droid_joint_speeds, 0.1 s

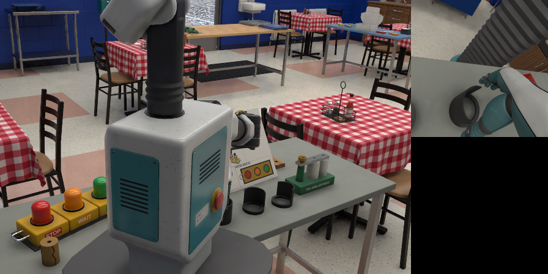R joints -9 70 51 97 -103 -154, 126 -649 81, 1 0 -100, -40 92 0, 96, tips 15 -9 124, 21 102 125, 4 104 125, -13 104 122, -28 101 104. Torso joints 450. Base. Camera -390 641 854, 39 -84 -37, -90 -43 4

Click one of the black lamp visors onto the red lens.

[0.44, -0.26, -0.36, -0.51, -0.12, -0.19, 0.00, 0.000, 0.000, 0.000, 0.000, 0.000, 0.000, 0.000, 0.000, 0.000, 0.000, 0.000, 0.000, 0.000, 0.000, 0.000, 0.000, 0.000, 0.000, 0.00]
